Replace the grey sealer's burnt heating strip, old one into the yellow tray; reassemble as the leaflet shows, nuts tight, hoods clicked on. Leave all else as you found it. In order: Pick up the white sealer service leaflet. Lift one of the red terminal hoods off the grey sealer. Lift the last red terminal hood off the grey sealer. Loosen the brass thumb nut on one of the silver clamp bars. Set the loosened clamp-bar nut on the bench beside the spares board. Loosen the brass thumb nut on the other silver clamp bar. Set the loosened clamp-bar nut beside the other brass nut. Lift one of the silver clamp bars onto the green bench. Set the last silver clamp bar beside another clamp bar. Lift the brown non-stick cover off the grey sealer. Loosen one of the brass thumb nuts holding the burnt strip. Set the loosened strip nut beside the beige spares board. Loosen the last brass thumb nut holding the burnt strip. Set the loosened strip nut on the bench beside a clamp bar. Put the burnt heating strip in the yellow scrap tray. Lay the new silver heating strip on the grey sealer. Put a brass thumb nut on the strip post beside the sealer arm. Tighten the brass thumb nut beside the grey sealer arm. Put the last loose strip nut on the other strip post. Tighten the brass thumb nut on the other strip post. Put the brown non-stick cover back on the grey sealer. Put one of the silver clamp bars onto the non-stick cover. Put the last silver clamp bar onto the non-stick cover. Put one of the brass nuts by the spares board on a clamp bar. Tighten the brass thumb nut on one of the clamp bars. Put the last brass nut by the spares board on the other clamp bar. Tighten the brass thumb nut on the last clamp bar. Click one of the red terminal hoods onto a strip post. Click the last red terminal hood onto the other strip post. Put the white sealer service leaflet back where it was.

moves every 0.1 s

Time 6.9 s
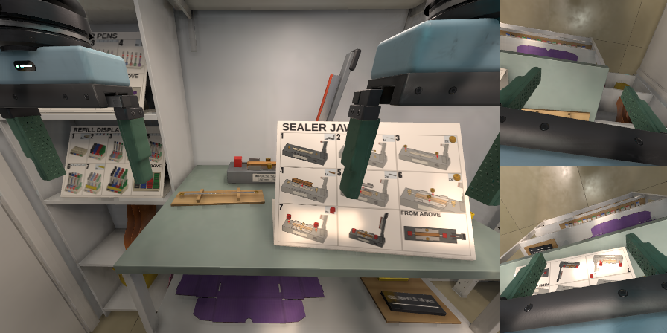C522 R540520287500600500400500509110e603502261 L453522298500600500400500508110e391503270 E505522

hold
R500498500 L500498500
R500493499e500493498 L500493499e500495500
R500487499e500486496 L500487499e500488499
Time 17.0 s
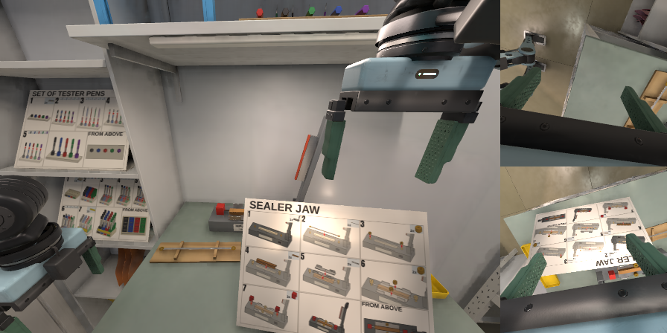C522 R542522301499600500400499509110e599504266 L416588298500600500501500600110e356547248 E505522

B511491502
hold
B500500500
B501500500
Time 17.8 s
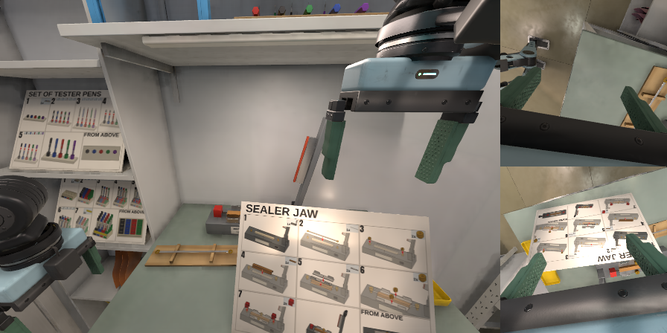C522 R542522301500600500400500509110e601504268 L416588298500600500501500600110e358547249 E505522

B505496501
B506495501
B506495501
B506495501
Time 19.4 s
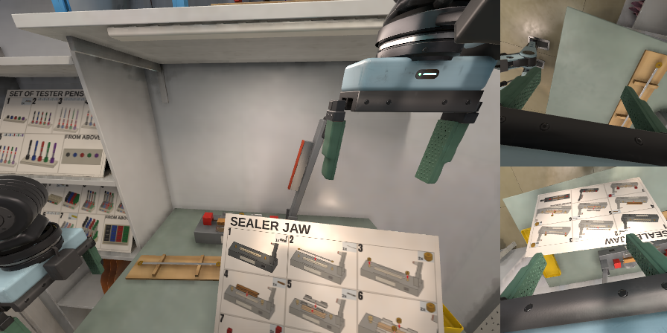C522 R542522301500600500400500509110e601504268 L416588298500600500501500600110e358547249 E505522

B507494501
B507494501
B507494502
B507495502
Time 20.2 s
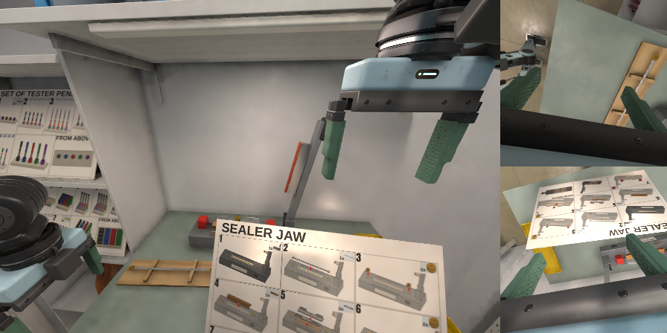C522 R542522301500600500400500509110e601504268 L416588298500600500501500600110e358547249 E505522

B503497500
B503498500
B502498501
B501499501
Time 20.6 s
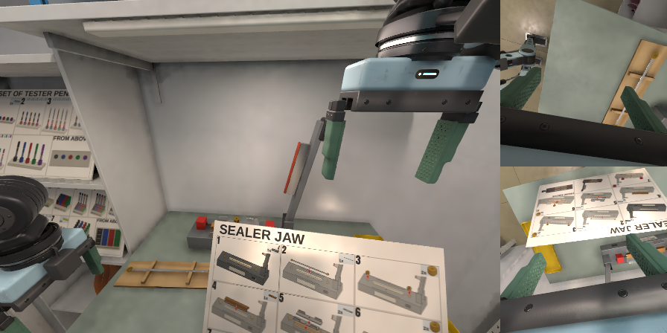C522 R542522301500600500400500509110e601504268 L416588298500600500501500600110e358547249 E505522

hold
hold
hold
hold
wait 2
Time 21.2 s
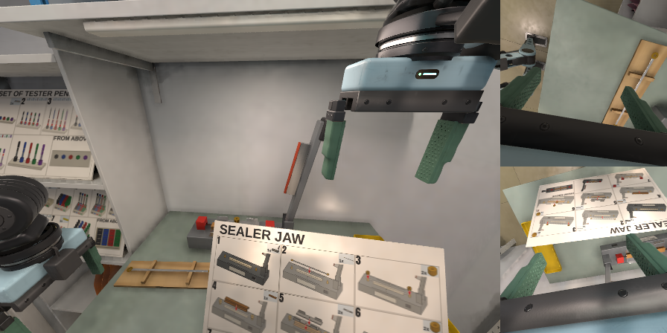C522 R542522301500600500400500509110e601504269 L416588298500600500501500600110e358547249 E505522

hold
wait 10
R498507506500508498460
R496515513499517495460
R495524517497529491460
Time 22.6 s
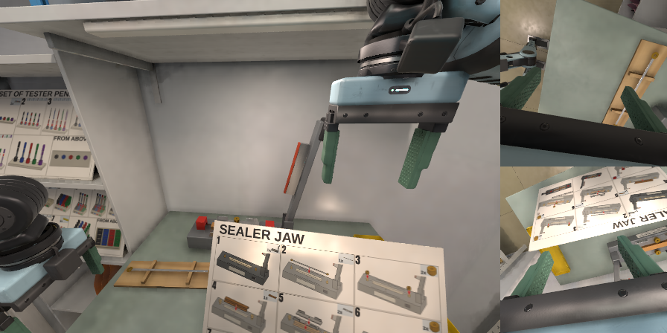C522 R540526305505600499404505526081e599504270 L416588298500600500501500600110e358547249 E505522

R495530518495540488460
R494533518492545487471e475501513
R493534516490546489500e474502513
R492534515489546491500e475502512
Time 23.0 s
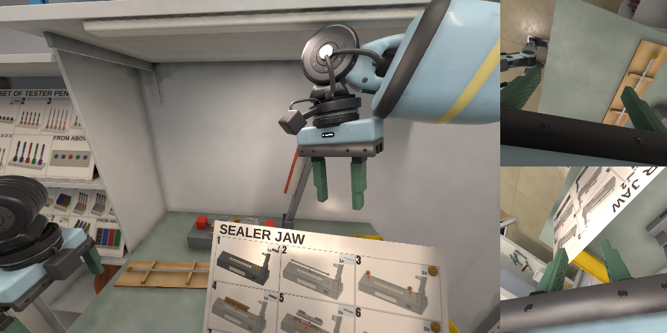C522 R538541312515596477444527578045e588505276 L416588298500600500501500600110e358547249 E505522

R491533515488546492500e478509514
R490531514487545495500e484517516
R490532514487543497500e491522516
R491526512490533499500
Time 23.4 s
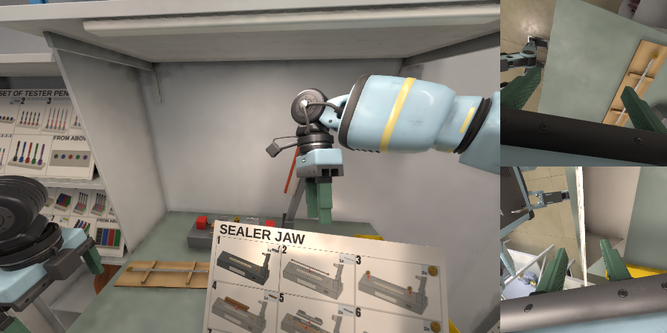C522 R533555318499589454503546589045e581511282 L416588298500600500501500600110e358547249 E505522

R493518508494521501500
R497511504497510501500
hold
hold
R500499500500500500500
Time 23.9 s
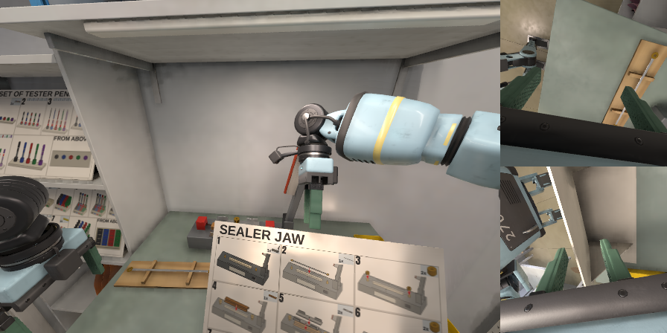C522 R532559320492586450514550585045e581516285 L416588298500600500501500600110e358547249 E505522

hold
R500500498
R499500492
R498500487
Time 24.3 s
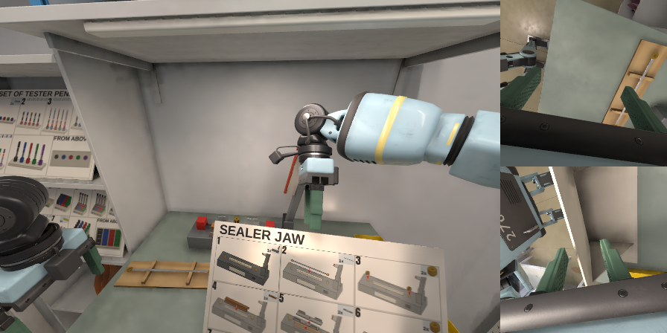C522 R532558319492586450515550585045e582515284 L416588298500600500501500600110e358547249 E505522

R497504487
R498509489
R499513492
R499514492
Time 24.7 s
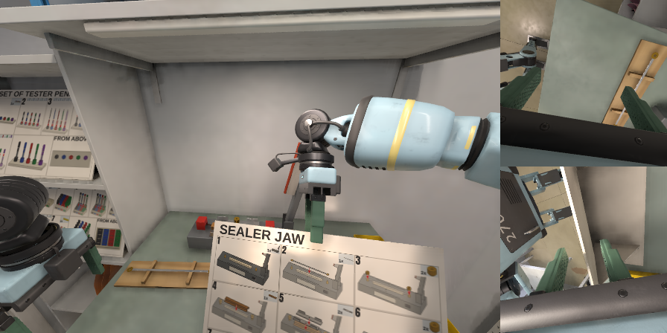C522 R531562314492586451514550585045e586515283 L416588298500600500501500600110e358547249 E505522

R499513493
R499511493
R499507496
hold
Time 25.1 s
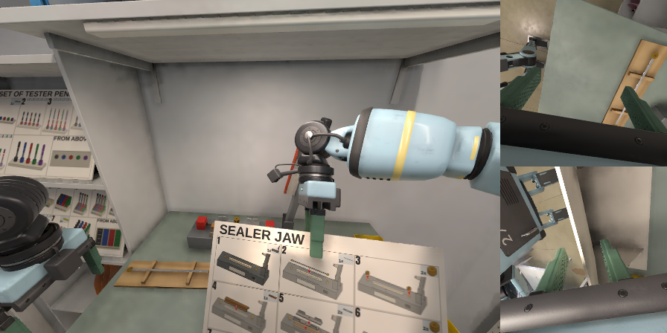C522 R531566311492586450514550585045e588517283 L416588298500600500501500600110e358547249 E505522

hold
R500500500500500500460
R500500500500500500460
R500500500500500500462
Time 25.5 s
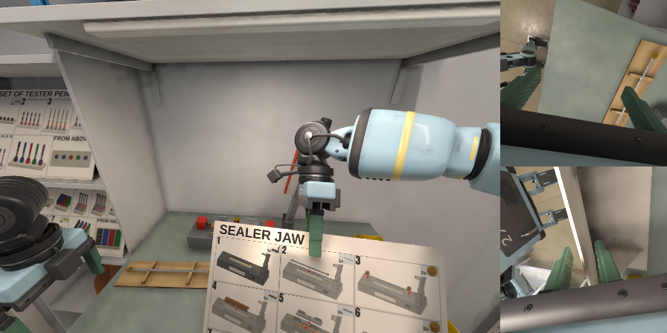C522 R531567311492586450515550585024e588517283 L416588298500600500501500600110e358547249 E505522

hold
hold
hold
R500499500500500500500
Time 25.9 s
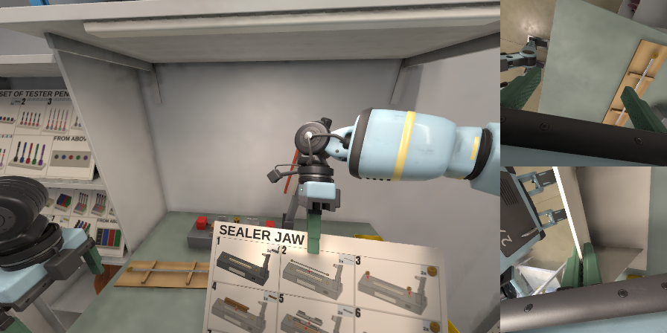C522 R531567311492587451515550585003e588517283 L416588298500600500501500600110e358547249 E505522

hold
hold
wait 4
R500490500e497494498
R500482500e496490496
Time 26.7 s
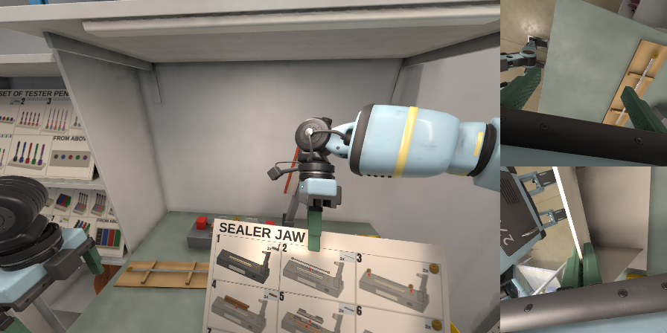C522 R531564311492587451515550585003e588515282 L416588298500600500501500600110e358547249 E505522

R500480500
R502482499
R510486495499503500500
R519490489499506500500
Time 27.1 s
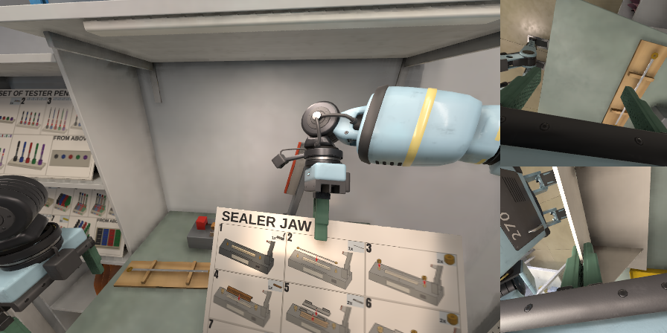C522 R534557309490587451517550585003e589512280 L416588298500600500501500600110e358547249 E505522

R527493484499508500500
R532496482499508500500
R533498481500509500500e537497475
R533499481500510500500e537498472
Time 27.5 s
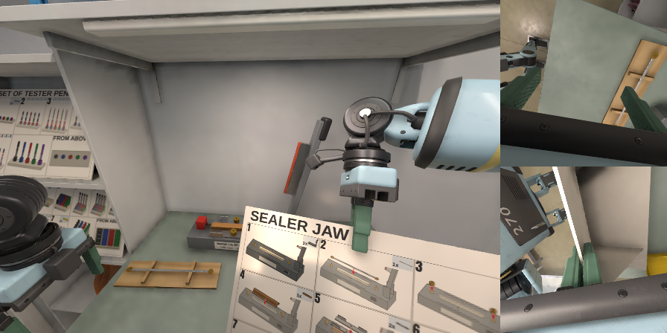C522 R547556302484587453529549582003e604511271 L416588298501600500501500600110e358547249 E505522

R533498481499510500500e535501472
R534499482499509500500e533505473
R533501482499509500500e532507471
R533501481499509500500
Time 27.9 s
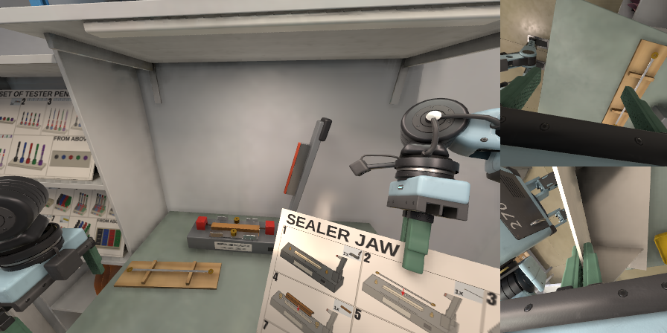C522 R561557294477587456540550577003e619512259 L416588298501600500501500600110e358547249 E505522

R533500481499509500500e531519472
R533500482500510500500
R533501482499510501500
R531501483499508501500
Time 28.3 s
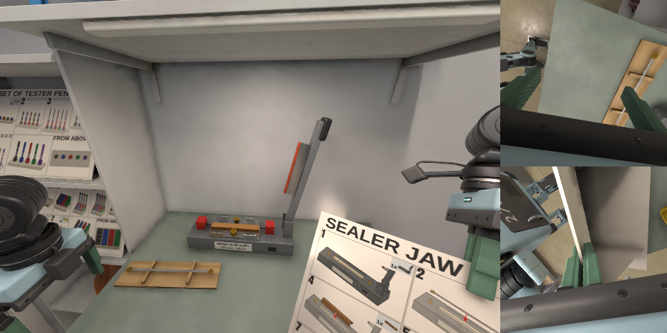C522 R576557286471587460551550570003e632520246 L416588298500600500501500600110e358547249 E505522

R525501486499506500500e518521478
R518500490500504500500
R509499495
R503499498499501500500
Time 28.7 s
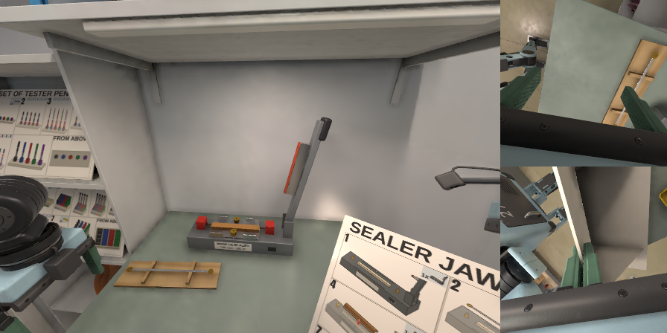C522 R583557282469587461554550568003e637527238 L416588298500600500501500600110e358547249 E505522

R500499500
hold
R499499500500500501500 B500500499
B500500492
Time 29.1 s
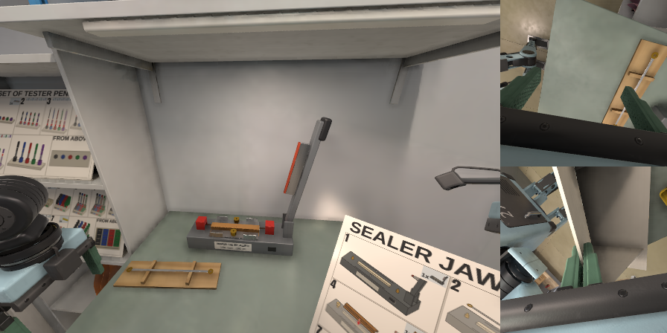C522 R583557282468587461555550567003e637527239 L416588298500600500501500600110e358547249 E505522

R500499500 B500501483
B501501481
B501500489
hold
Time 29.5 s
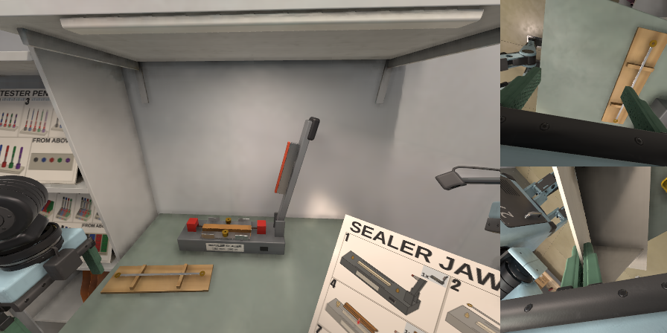C522 R583557282468587461555550567003e637527238 L416588298500600500501500600110e358547249 E505522

B500500499
B500500497
B500500495
B500501493
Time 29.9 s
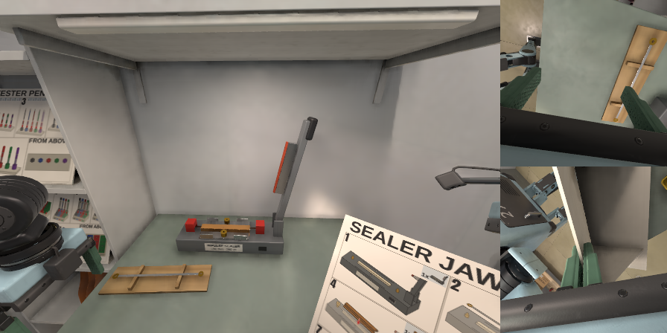C522 R583557282468587461555550567003e637527239 L416588298500600500501500600110e358547249 E505522

B500501491
B500500490
B500500490
B500500489
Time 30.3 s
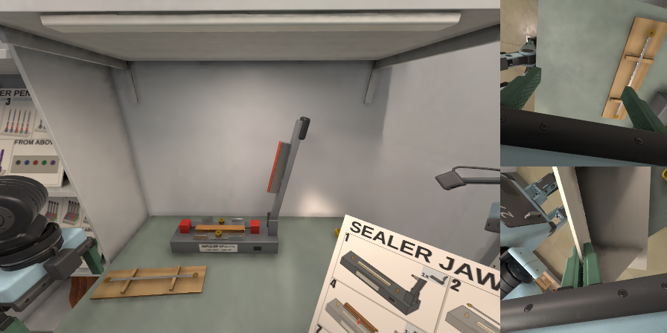C522 R583557282468587461555550567003e637527239 L416588298500600500501500600110e358547249 E505522

B500501487
B501501485
B501501485
B500500485
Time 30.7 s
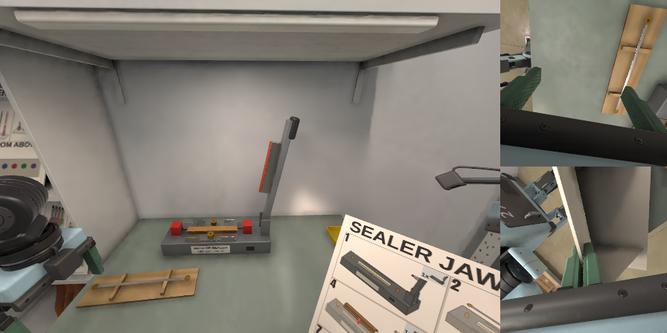C522 R583557282468587461555550567003e637527239 L416588298500600500501500600110e358547248 E505522

B500500484
B500500483
B500501482
B501501482
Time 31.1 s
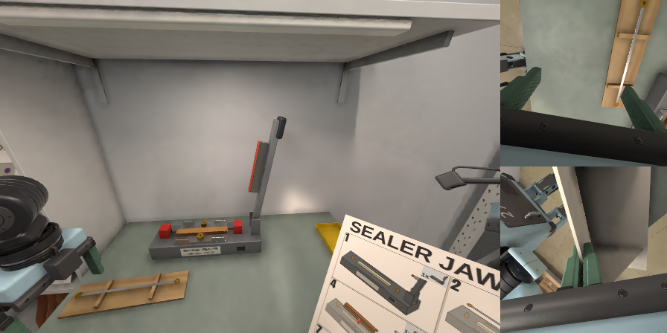C522 R583557282468587461555550567003e637527239 L416588298500600500501500600110e358547248 E505522

B501501482
B501501483
B500500483
B500500483
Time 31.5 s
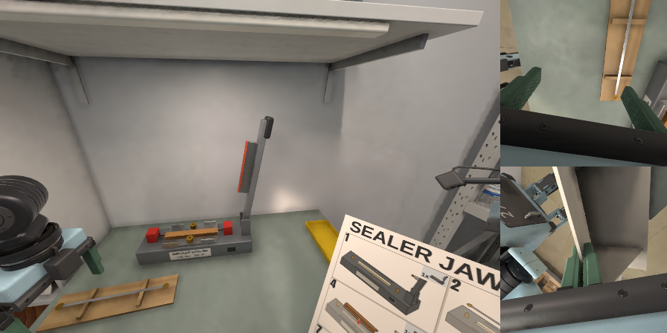C522 R583557282468587461555550567003e637527239 L416588298500600500501500600110e358547248 E505522

B500501483
B500501483
B501501485
B501500486
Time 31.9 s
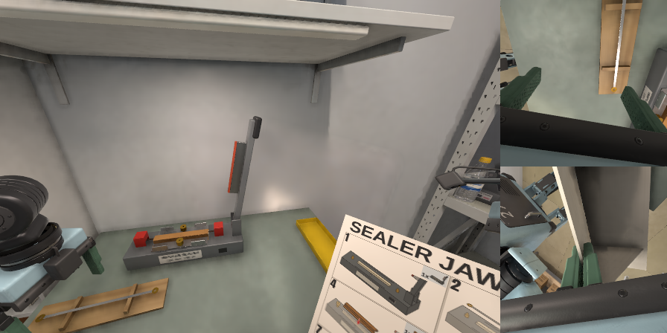C522 R583557282468587462555550567003e637527239 L416588298500600500501500600110e358547249 E505522

B500500486
B500500487
B500501488
B500501489
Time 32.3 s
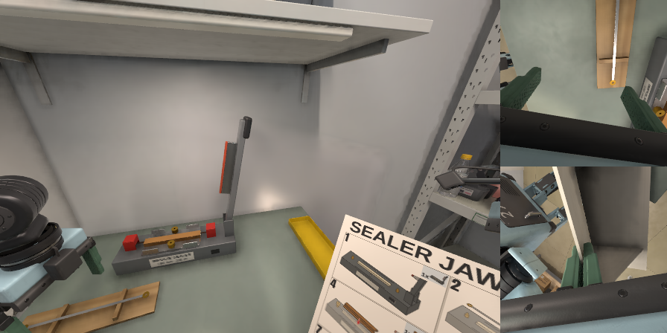C522 R583557282468587461555550567003e637527239 L416588298500600500501500600110e358547249 E505522

B500500491
B501500492
B501500494
B500500495
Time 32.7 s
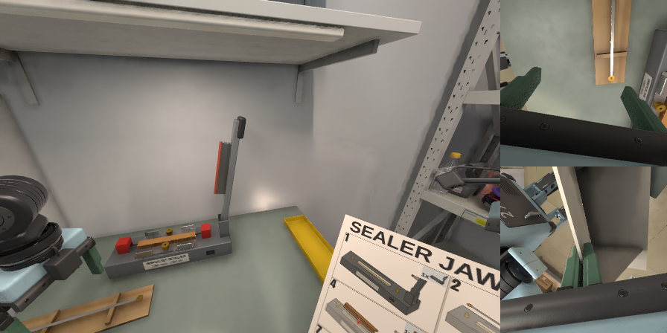C522 R583557282468587461555550567003e637527238 L416588298500600500501500600110e358547249 E505522

B500500497
hold
hold
hold
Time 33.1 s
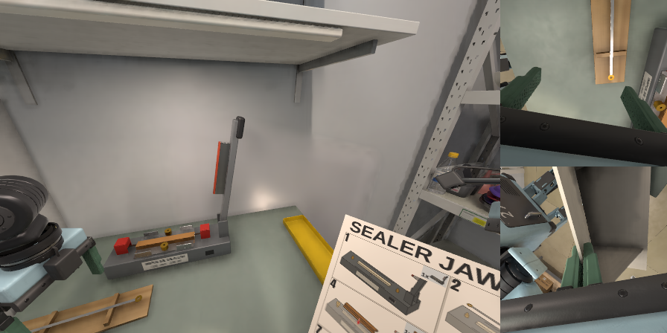C522 R583557282468587461555550567003e637527238 L416588298500600500501500600110e358547249 E505522

hold
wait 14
E507504
E530515
E561532
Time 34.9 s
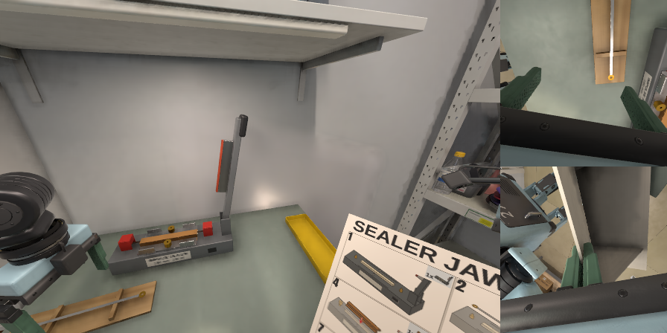C523 R584557279467587463557550565003e638526234 L419588301500600500505500600110e359546254 E507523

E590547
E603554
E595550
E566535
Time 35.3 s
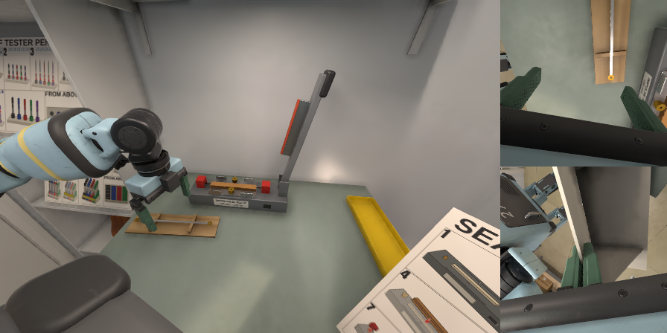C535 R598552244455587478578550538003e629522182 L453583329500600500543500590110e380542309 E530535

hold
hold
hold
hold
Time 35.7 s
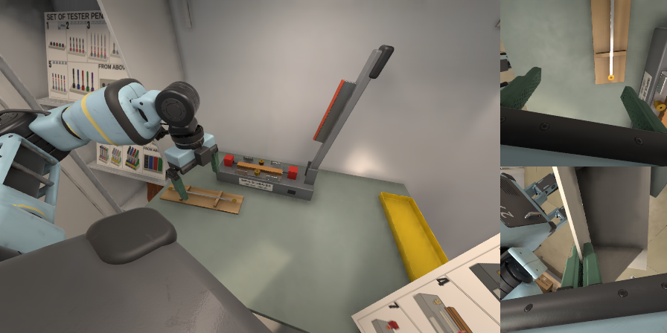C539 R599551233453587484582550528003e623520167 L466582334500600500554500584110e391541323 E537539

hold
hold
L502501510500499500460
L505502522500497500460
L508504535500495500460
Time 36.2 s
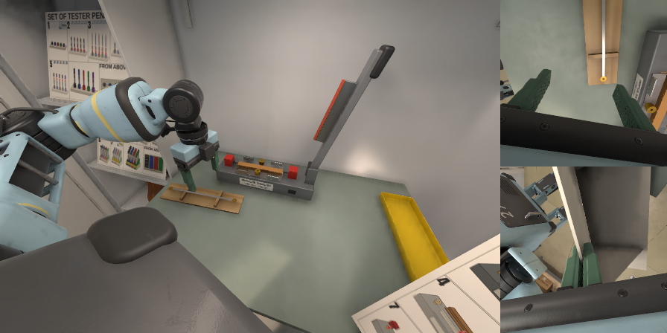C539 R599551233453587484582550528003e623520167 L467582341500600500551500586078e392541325 E537539

L510506544500493500462
L511507549500493500500
L512508550500493500500
L512508551501492500500e525498514
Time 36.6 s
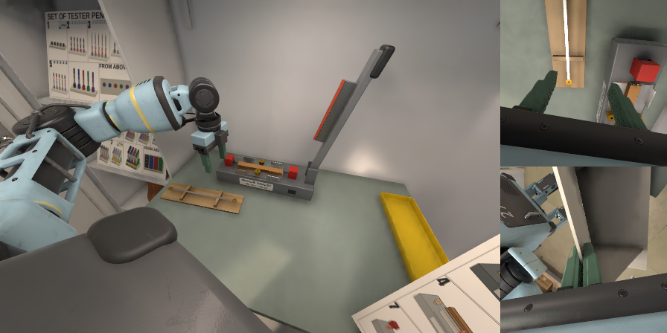C539 R599551233453587484582550528003e623520167 L472586362500600499541501591069e401541330 E537539

L511507550501492500500
L511506547501492500500
L510507543501493500500
L508504534501495500500
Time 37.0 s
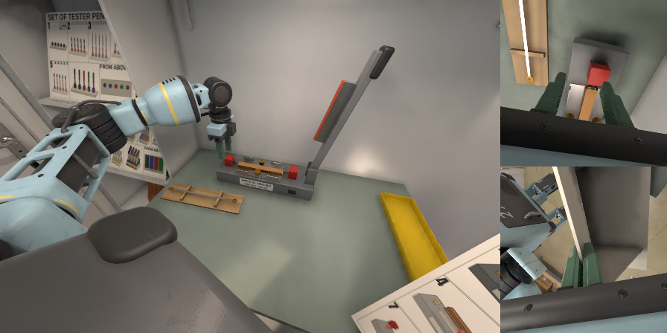C539 R599552233453587484582550528003e623521167 L477589381500600499531501595048e413542336 E537539

L505502524501496500500
L503500512
L501500504
hold
hold
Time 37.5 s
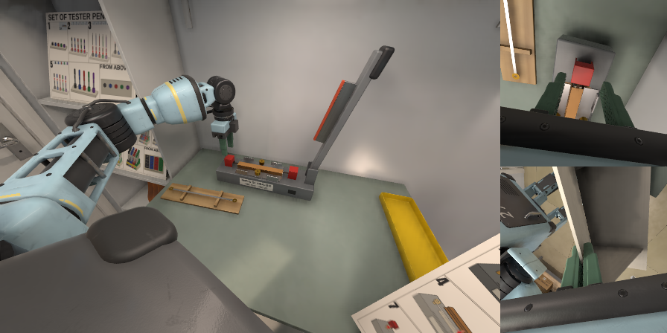C539 R599552233453587484582550528003e623521167 L478589386500600500529500596048e418542338 E537539

L501509499
L502518498500501500500
L502522498
L501520499e499502500
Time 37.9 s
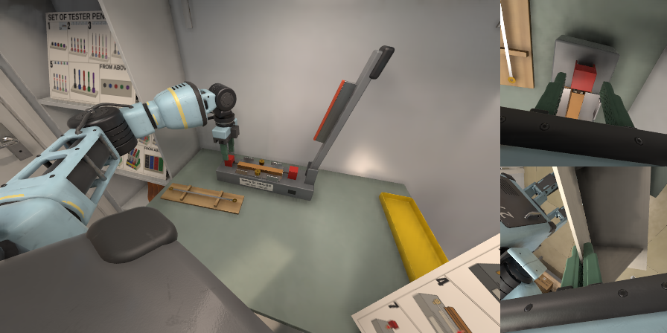C539 R599552233453587484582550528003e623521167 L478596385500600500530500595048e418544338 E537539

L500517500e499502500
L500513500
L500508500
hold
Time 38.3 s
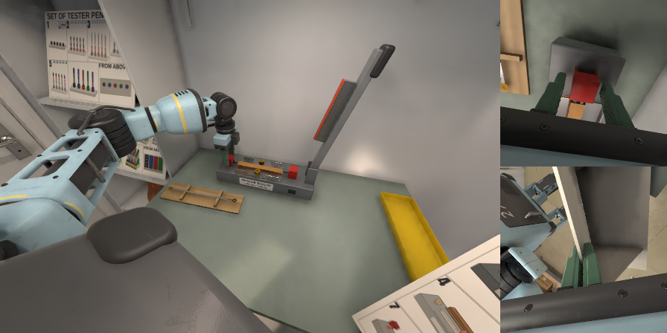C539 R599551233453587484582550528003e622520167 L478601385500600500530500595048e417545338 E537539

hold
L500499500500500500460
L500500500500500500460
L500500500500500500460
L500500500500500500466
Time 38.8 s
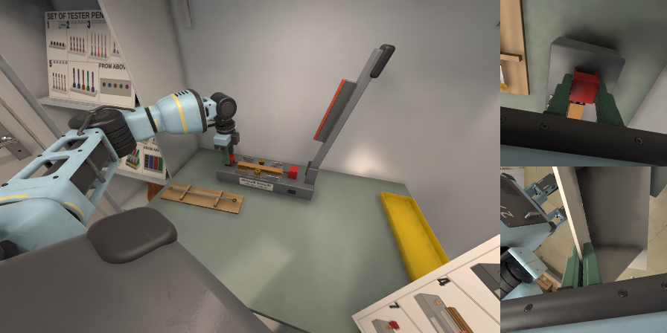C539 R599551233453587484582550528003e622520167 L478601385500600500530500595030e417545338 E537539

hold
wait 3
L500494500
L500487500
L500482500
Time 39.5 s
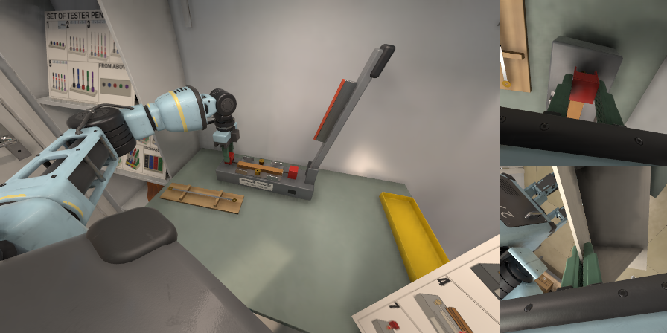C539 R599551233453587484582550528003e622520167 L478597385500600500530500595030e417544338 E537539

L500485499
L499486500
L498486502
L491487510
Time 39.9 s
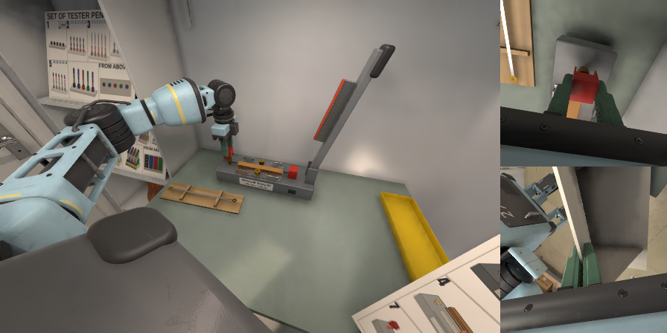C539 R599551233453587484582550528003e622520167 L478591386500600500530500595030e417542338 E537539

L484491518
L476501526
L472512530
L473525529e503506501
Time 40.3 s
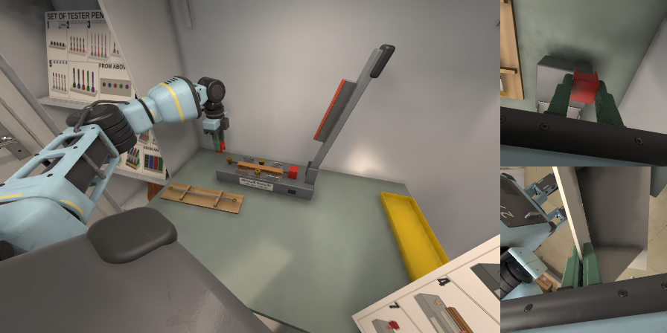C539 R599551233453587484582550528003e623520167 L467593397500600499530501595030e418542338 E537539

L478535524e504509501
L486540516e504513501
L492541509e504515501
L496533505
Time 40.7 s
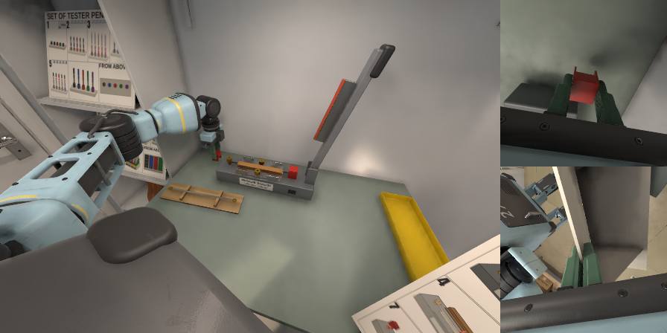C539 R599551233453587484582550528003e622520167 L461610403500600499530501595030e420547339 E537539

L498525502
L500517500
L500511500
L500505500
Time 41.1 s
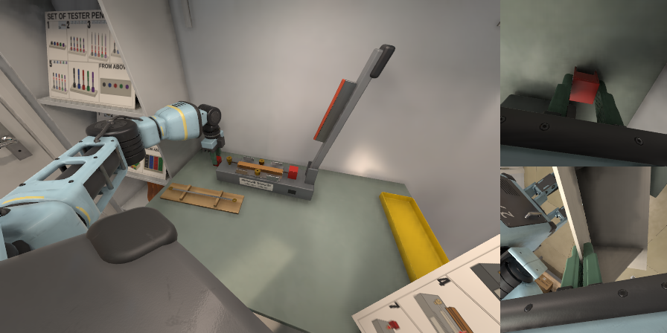C539 R599551233453587484582550528003e622520167 L461616404500600500530500595030e421551339 E537539

hold
hold
L500501500
L500500500500500500513
hold
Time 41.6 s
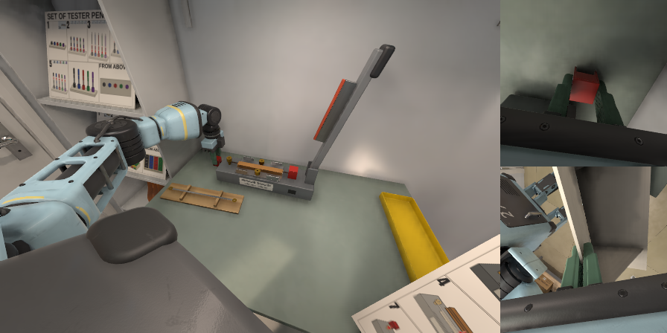C539 R599551233453587484582550528003e622520167 L461616404500600500530500595037e421551339 E537539

hold
hold
L500498500
L500491500
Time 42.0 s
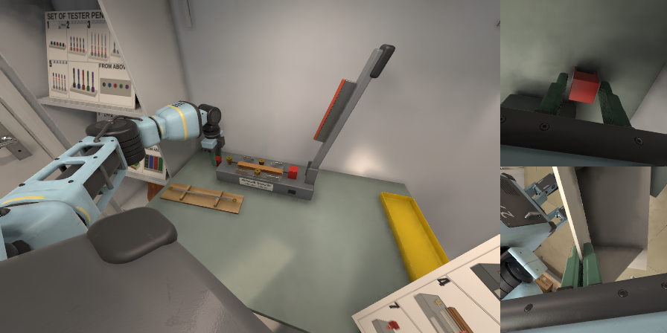C539 R599551233453587484582550528003e622520167 L461615404500600500530500595043e421551339 E537539

L500482499
L503474498
L509468495500500499500
L520465490499500498500
